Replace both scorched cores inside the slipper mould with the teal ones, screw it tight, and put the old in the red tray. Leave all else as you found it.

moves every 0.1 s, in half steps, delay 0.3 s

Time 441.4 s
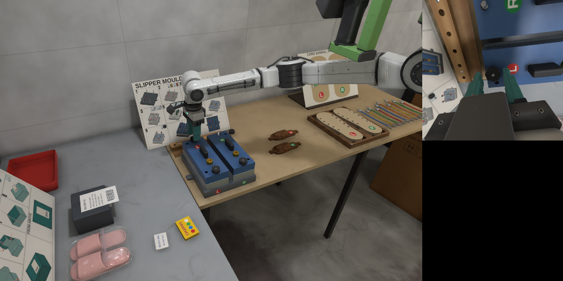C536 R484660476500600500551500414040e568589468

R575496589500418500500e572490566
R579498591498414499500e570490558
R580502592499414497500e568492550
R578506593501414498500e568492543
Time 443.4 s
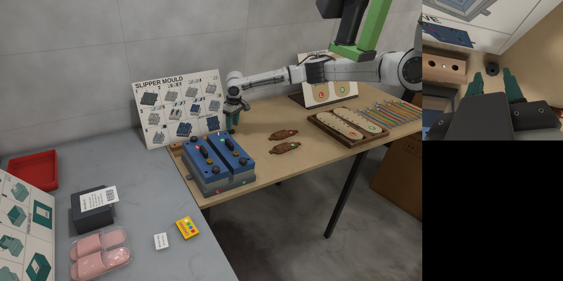C536 R527681525500600500567500574040e601595491

R500516500
hold
hold
R500498500502500501480
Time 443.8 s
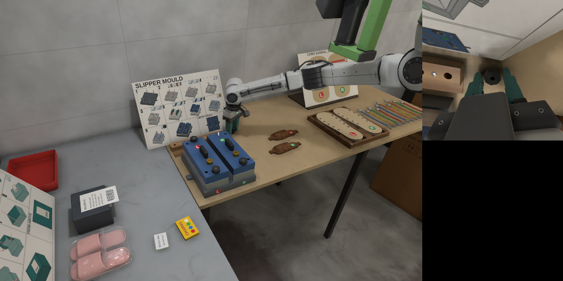C536 R527688525501600500567500574040e598599488

hold
hold
hold
hold
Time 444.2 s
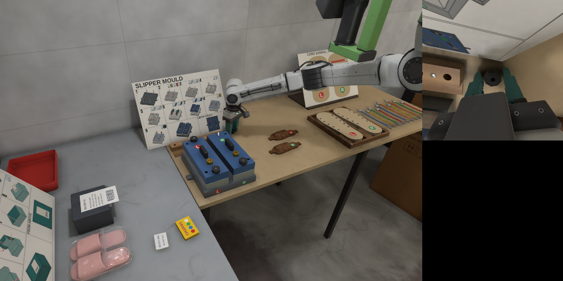C536 R527688525500600500567500574040e598599488

hold
hold
hold
hold
